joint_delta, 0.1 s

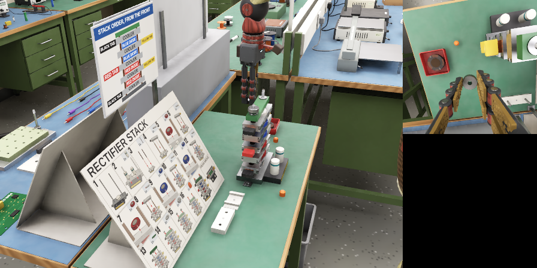R joints 36 36 35 75 0 34 -9, 544 -368 172, 0 -1 -100, 44 90 -1, 28. Torso joints 426. Camera 665 861 703, 3 -88 -48, -100 -2 -2

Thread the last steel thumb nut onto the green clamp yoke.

R496473496517503519227473
